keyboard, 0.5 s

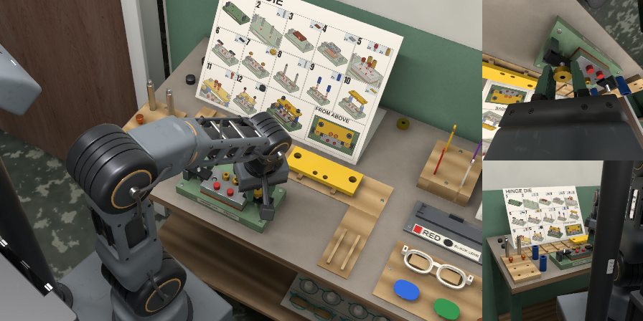R 48 1062 767, -4 99 13, -96 0 -27, 29. Base. Camera 1152, 1 78 62, 100 -1 0

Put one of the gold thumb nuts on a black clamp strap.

> f10 x29
